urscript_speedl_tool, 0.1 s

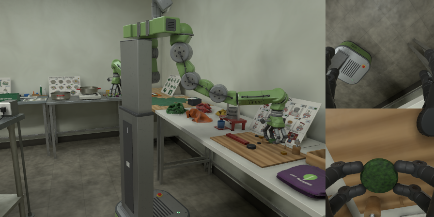R 611 454 1231, 0 100 -1, -17 1 98, 39, tips 18 -28 130, 18 27 130, -18 26 130, -18 -28 130. L -392 328 2038, 0 100 0, 36 0 93, 126, tips 18 74 147, 18 -74 147, -18 -74 147, -18 74 147. Base. Camera 530, 0 22 98, 100 -1 0

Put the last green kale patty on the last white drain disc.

speedl(in_tool([-0.029, 0.269, -0.109, -0.02, -0.01, -0.45]), a=5) # right
rq_move(206) # right
set_thumb([0.000, 0.000, 0.000]) # right
set_index([0.000, 0.000, 0.000]) # right
set_middle([0.000, 0.000, 0.000]) # right
set_ring([0.000, 0.000, 0.000]) # right
speedl(in_tool([0.003, 0.003, 0.003, 0.00, 0.00, 0.00]), a=5) # left
rq_move(0) # left
set_thumb([0.000, 0.000, 0.000]) # left
set_index([0.000, 0.000, 0.000]) # left
set_middle([0.000, 0.000, 0.000]) # left
set_ring([0.000, 0.000, 0.000]) # left
set_base([0.000, 0.000, 0.00])
